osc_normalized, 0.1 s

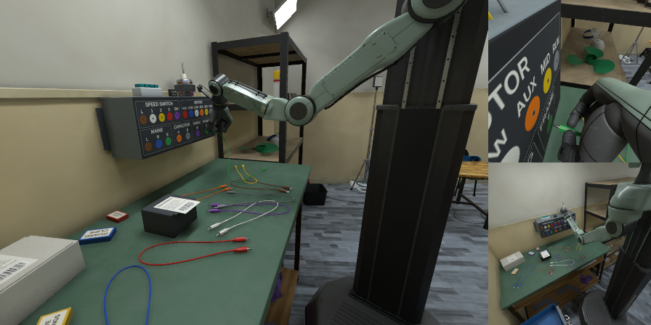R 205 -754 1017, 24 -42 -87, -96 -23 -16, 0, tips 23 42 128, 25 67 131, 8 54 76, -14 52 67. Base. Camera 868 90 1173, -69 -67 -28, -69 73 -3

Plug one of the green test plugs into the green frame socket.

[0.005, -0.007, 0.002, 0.000, 0.000, 0.000, 1.00, 0.000, 0.000, 0.000, 0.000, 0.000, 0.000, 0.000, 0.000, 0.000, 0.000, 0.000, 0.000, 0.000, 0.000, 0.000]
